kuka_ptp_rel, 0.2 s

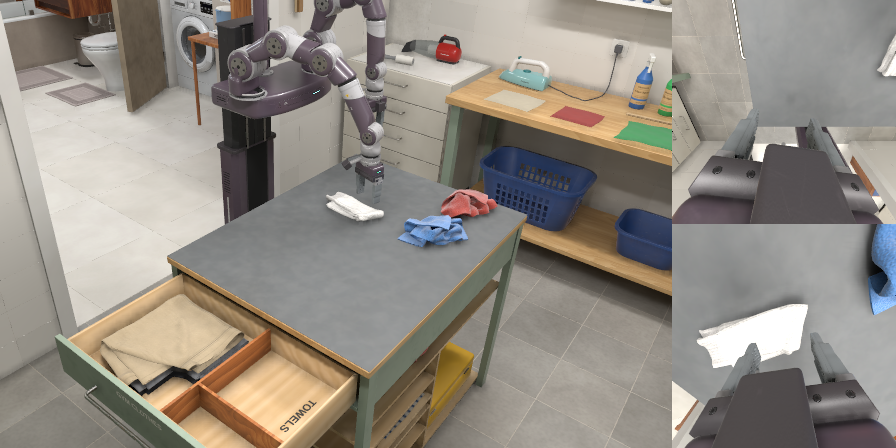R joints -12 57 31 61 2 31 -64, 519 -86 927, 1 2 -100, 96 -26 0, 73. L joints 5 15 42 118 -1 5 -15, 316 213 1023, 1 0 -100, -18 -98 0, 69. Torso joints 881. Base. Camera 1504 -1593 1911, -51 68 -52, 79 62 4

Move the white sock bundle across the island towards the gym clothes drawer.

R: PTP_REL {A1 -1.13, A2 -5.00, A3 2.48, A4 4.88, A5 -1.12, A6 -1.96, A7 -1.51}
R: GRIP(79.6)
